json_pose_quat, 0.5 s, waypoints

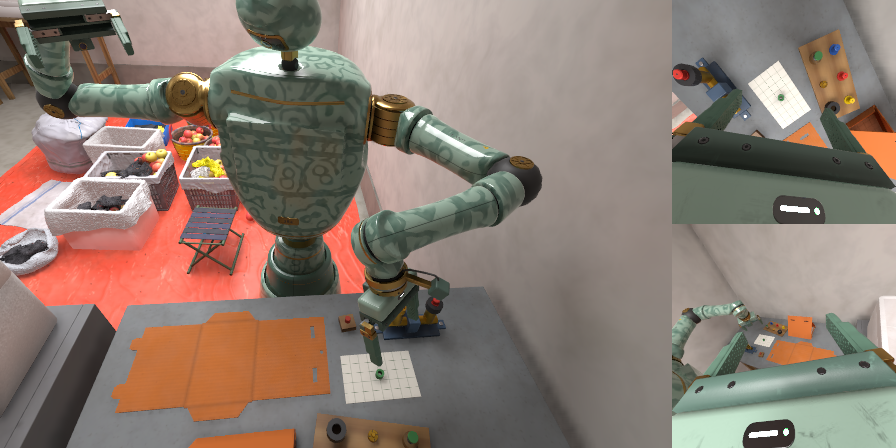R 306 -266 552, 73 63 -29, 64 -77 -5, 110. L 496 275 175, 20 27 -94, 81 -59 0, 110. Base. Camera 803 164 709, -74 -3 -67, -10 99 6
{"right": {"position": [0.306, -0.266, 0.552], "rotation": [0.223, -0.759, -0.258, -0.554], "gripper": 0.110}, "left": {"position": [0.496, 0.275, 0.175], "rotation": [0.078, -0.877, -0.449, -0.152], "gripper": 0.110}, "base": [0.000, 0.000, 0.000]}

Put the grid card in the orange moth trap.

{"left": {"position": [0.497, 0.272, 0.115], "gripper": 0.062}}
